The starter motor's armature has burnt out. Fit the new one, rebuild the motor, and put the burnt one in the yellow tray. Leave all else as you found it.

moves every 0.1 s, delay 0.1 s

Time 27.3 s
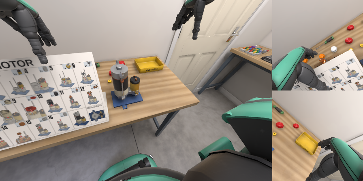C548 R555524355500600500461500592096t515488623i521606624m504606625r487607622l472604602e614531292 L442532315501600499538499408096t515512623i521394624m504394625r487393622l472396602e392514237

hold
L500494500
L500484500
L500477500
L500476499
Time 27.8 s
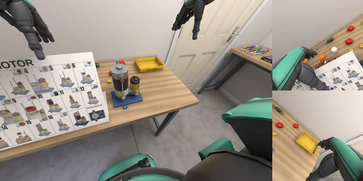C548 R555524355500600500461500592096t515488623i521606624m504606625r487607622l472604602e614531292 L442527315501600499538499408096t515512623i521394624m504394625r487393622l472396602e393511238

L501482499
hold
hold
hold
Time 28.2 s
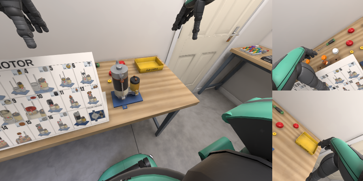C548 R555524355500600500461500592096t515488623i521606624m504606625r487607622l472604602e614531292 L442522315501600499538499408096t515512623i521394624m504394625r487393622l472396602e394510239

B501501499
B506509492
B515521481
B523531472
B524532471
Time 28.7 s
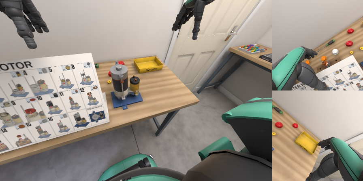C548 R555525355499600500461499592096t515488623i521606624m504606625r487607622l472604602e612531292 L442522315500600500538500408096t515512623i521394624m504394625r487393622l472396602e392510240

B518525478
B508512490
hold
hold
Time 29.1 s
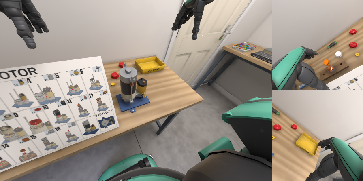C548 R555524355501600500461500592096t515488623i521606624m504606625r487607622l472604602e617531291 L442523315502600499538498408096t515512623i521394624m504394625r487393622l472396602e397509238

hold
L496501501
hold
hold
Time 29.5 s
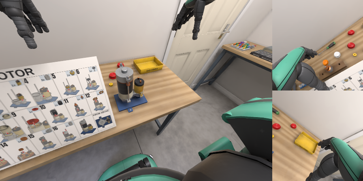C548 R555524355500600500461500592096t515488623i521606624m504606625r487607622l472604602e614531292 L442522315500600499538499408096t515512623i521394624m504394625r487393622l472396602e394510239

R502499499
hold
hold
hold
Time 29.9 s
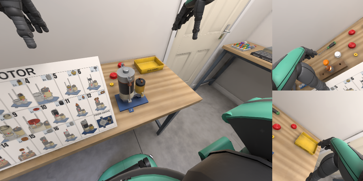C548 R555524355500600500461500592096t515488623i521606624m504606625r487607622l472604602e614531292 L442522315500600499538499408096t515512623i521394624m504394625r487393622l472396602e394510239

hold
Ri501500500r500492501l500499501
Ri502500500m501500500r500462496l502480507
Rm502500500r502438471l505448498
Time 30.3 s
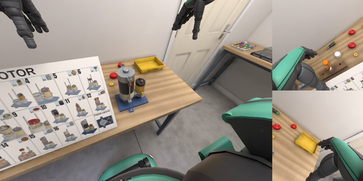C548 R555524355500600500461500592096t515488623i522605624m504606625r487601622l472603603e614531291 L442522315501600499538499408096t515512623i521394624m504394625r487393622l472396602e394510239

Ri502500500m502500500r502448450l507438471
Rr503475452l505460452
hold
Rl500501483
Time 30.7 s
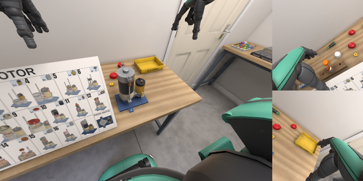C548 R555524355500600500461500592096t515488623i524605624m506606625r490540575l479538577e614531292 L442522315501600499538499408096t515512623i521394624m504394625r487393622l472396602e394510239

Rl501500498
Rr500501499l501500498
Li501500500r500508501l500501501
Li502500500m501500500r500538496l502520507
Li502500500m502500500r502563471l505552498
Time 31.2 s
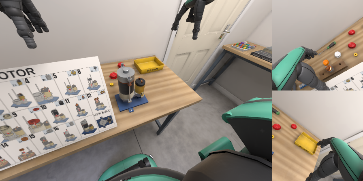C548 R555524355500600500461500592096t515488623i524605624m506606625r490540566l479539560e614531292 L442522315501600499538499408096t515512623i522395624m504394625r488399622l472397603e394510239

Lr502552450l507562471
Lr502525452l505540452
Lr501504474l502512464
Ll500499483
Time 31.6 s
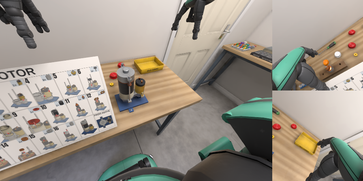C548 R555524355500600500461500592096t515488623i524605624m506606625r490540566l479539560e614531292 L442522315501600499538499408096t515512623i523394624m506394625r490460571l479463569e394510239

hold
R497499498500503500500t500505501i500491501m500494500 L498500499500504500500t500495501i501509501m500506500r500500499l500500497
R492499494500507500500t500511501i500486501m500489500 L496500499500512500500t500489501i501514501m500511500
R484500488500514500500t500511501i500487500m500488500 L492500498500520500500t500489501i500514500m500512500
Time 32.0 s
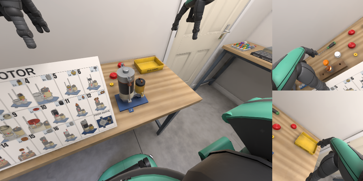C548 R554524355499600500464500593095t515491624i524599625m506603625r490540566l479539560e613531292 L441522315500600499534499406095t515509624i524401625m506397625r490460567l478461560e393511238

R477500482500522500500t500513500i500489500m500488500 L490500498500525500500t500487500i500511500m500512500
R474499480500524500500t500512500i500488500m500488500 L490500498500524500500t500488500i500512500m500512500
R477499483500521500500t500512500i500488500m500488500e481495519 L492500498500518500500t500487500i500513500m500512500
R480500485500518500500t500512500i500488500m500488500e488484511 L495500499500514500500t500488500i500512500m500512500
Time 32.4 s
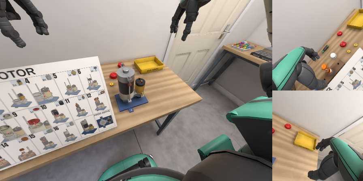C548 R545524348499600501493499600062t515507624i524583625m506587625r490541566l479539560e607531300 L438522314500600499501499400062t515493624i524417625m506414625r490460566l478461560e390516233

R482500485500517500500t500511500i500489500m500488500e494472504 L497500499500512500500t500489500i500505500m500512500
R482499485499518500500t500510500i500495500m500488500e495463499 L496500499500512500500t500491500i500504500m500505500e498503499
R481499485499518500500t500508500i500496500m500495500e493458497 L495499498500512500500t500498500m500504500e497503495
R481499485499519500500t500503500m500496500e490456496 L495500498500512500500t500498500e496504496
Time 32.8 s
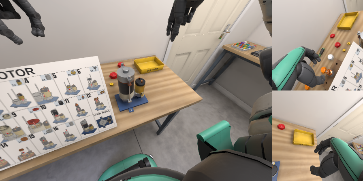C548 R537524341500600500519500598036t515520624i524571625m506571625r490541566l479539560e604517300 L436522314500600499483499401039t515480624i524426625m506425625r490460566l478461560e388518232

R480499485500519500500t500503500e486456495 L495500499500513499500t500494499i500504499m500505499r500500499e498505497
R481499485500519500500t500506499i499496499m500495499r500500499l500501499e482456494 L495500499500513500500t500499500i500501500m500501500
R477500482499522500500t500501500i500499500m500499500r500499500l500501500e474452493 L494501499500515500500i500499500
R467499475499531500500m500501500e456440490 L493500498500521500500t500502500
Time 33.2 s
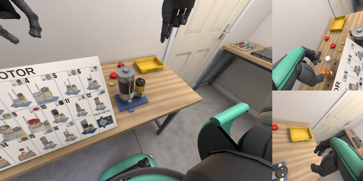C548 R529524335500600500546500589027t515526624i523568625m506568625r490540566l479539559e596497298 L434523313500600499464499407034t515478624i524429625m506428625r490460566l478461560e387519231

R459499469500540500500t500498500i500502500e439436485 L490500497500526500500
R455499466500544500500i500501500e430443480 L488501497500528500500
R456504466500544500500r500501500e429459480 L488501498500529500500
R460514469500543500500e435477488 L490500498500529500500
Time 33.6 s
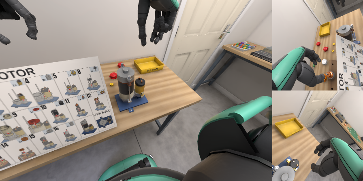C548 R515524324500600500582500557030t515524624i524569625m506569625r490540566l479539560e576478293 L430523313500600500436500423036t515479624i524427625m506428625r490460566l478461559e388522232

R468525475499542500500e447494499 L492500498500527500500
R480535484499538501500e463502504 L493499499500524500500
R491540492498532501500e470496492 L494501500500518500500
R497534498498525501500e472490480 L498500500500509501500
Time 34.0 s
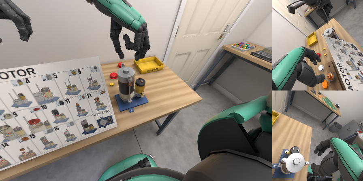C548 R501536313501600501600499493030t515524624i524569625m506569625r490540566l479540560e550472288 L426523312501600500410501457036t515479624i524427625m506428625r490460566l478461559e391523238

R500521499500517501500e477490479
R500510499500508501500e489496489 L500499498
L500499499500500500500
hold
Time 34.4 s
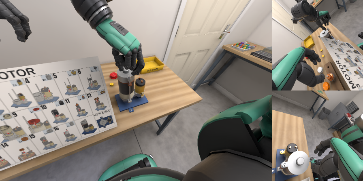C548 R500544313500600500596500472030t515524624i524569625m506569625r490540566l479540560e544469283 L425523312500600500408500461036t515479624i524427625m506428625r490460566l478461559e391522239

R501499500500500500500
hold
R500500499
hold
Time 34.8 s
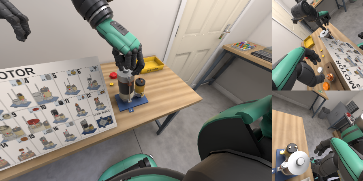C548 R500544313500600500596500472030t515524624i524569625m506569625r490540566l479540560e544469282 L425523312500600500408500461036t515479624i524427625m506428625r490460566l478461559e391522239

Rt500501500i500499500m500498500
R501504500t500504500i500495500m500495500
R503508500
R504510500t500504500i500495500m500495500
